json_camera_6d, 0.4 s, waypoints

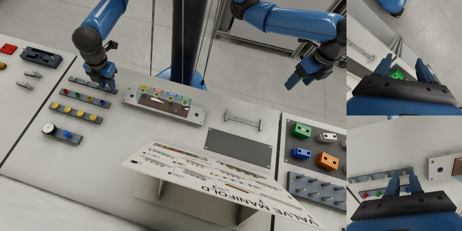R -251 -116 765, -3 44 90, 95 28 -10, 28. L 442 -115 705, -3 44 90, 95 -25 16, 64. Base. Camera 1534, 3 -44 -90
{"right": {"position": [-0.251, -0.116, 0.765], "rotation": [0.297, -0.855, 0.426, 0.954, 0.282, -0.102], "gripper": 0.028}, "left": {"position": [0.442, -0.115, 0.705], "rotation": [-0.297, -0.862, 0.411, 0.954, -0.252, 0.159], "gripper": 0.064}, "base": [0.000, 0.000, 0.000]}

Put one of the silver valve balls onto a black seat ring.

{"right": {"position": [-0.252, -0.109, 0.779], "rotation": [0.297, -0.854, 0.426, 0.954, 0.282, -0.102], "gripper": 0.028}, "left": {"position": [0.442, -0.115, 0.705], "rotation": [-0.297, -0.862, 0.411, 0.954, -0.252, 0.159], "gripper": 0.064}, "base": [0.000, 0.000, 0.000]}
